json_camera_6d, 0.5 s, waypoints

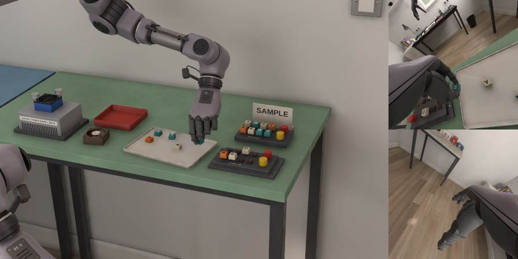R -216 276 967, 3 89 45, 84 22 -49, 96, tips 15 -12 123, 26 105 124, 5 106 125, -16 106 122, -40 102 103. L 15 24 1758, 3 89 45, 30 -44 85, 4, tips 13 -32 124, 21 -58 125, 5 -44 68, -11 -40 60, -27 -38 54. Base. Camera 860, -3 -89 -45
{"right": {"position": [-0.216, 0.276, 0.967], "rotation": [0.536, -0.392, 0.747, 0.844, 0.215, -0.492], "gripper": 0.096, "thumb": [0.015, -0.012, 0.123], "index": [0.026, 0.105, 0.124], "middle": [0.005, 0.106, 0.125], "ring": [-0.016, 0.106, 0.122], "little": [-0.040, 0.102, 0.103]}, "left": {"position": [0.015, 0.024, 1.758], "rotation": [-0.954, -0.106, 0.282, 0.299, -0.437, 0.848], "gripper": 0.004, "thumb": [0.013, -0.032, 0.124], "index": [0.021, -0.058, 0.125], "middle": [0.005, -0.044, 0.068], "ring": [-0.011, -0.040, 0.060], "little": [-0.027, -0.038, 0.054]}, "base": [0.000, 0.000, 0.000]}

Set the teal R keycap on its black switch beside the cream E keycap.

{"right": {"position": [-0.216, 0.275, 0.966], "rotation": [0.536, -0.392, 0.748, 0.844, 0.215, -0.492], "gripper": 0.096, "thumb": [0.015, -0.012, 0.123], "index": [0.026, 0.105, 0.124], "middle": [0.005, 0.106, 0.125], "ring": [-0.016, 0.106, 0.122], "little": [-0.040, 0.102, 0.103]}, "left": {"position": [0.109, 0.043, 1.699], "rotation": [-0.987, -0.046, 0.155, 0.159, -0.445, 0.881], "gripper": 0.000, "thumb": [0.017, -0.048, 0.118], "index": [0.020, -0.042, 0.118], "middle": [0.005, -0.044, 0.064], "ring": [-0.011, -0.041, 0.057], "little": [-0.027, -0.039, 0.052]}, "base": [0.000, 0.000, 0.000]}
